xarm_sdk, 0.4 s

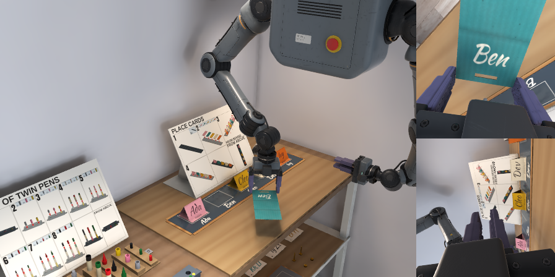R 255 22 183, 0 100 0, 0 0 -100, 16. L -13 181 123, 0 0 -100, -63 78 0, 90. Base. Camera -1274 -601 1004, 70 58 -42, 65 -76 1
right.set_servo_cartesian([254.7, 22.3, 183.0, -90.1, 0.1, -0.1])
right.set_gripper_position(143)
left.set_servo_cartesian([-13.4, 180.7, 123.2, 179.9, -0.2, -141.0])
left.set_gripper_position(809)
base.move(0.0, 0.0, 0.0)

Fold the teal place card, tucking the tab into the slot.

right.set_servo_cartesian([254.3, 22.1, 183.0, -90.1, 0.1, -0.1])
left.set_servo_cartesian([6.5, 204.7, 163.6, 179.8, -0.3, -101.0])
left.set_gripper_position(782)
base.move(-0.1, 0.0, 0.0)
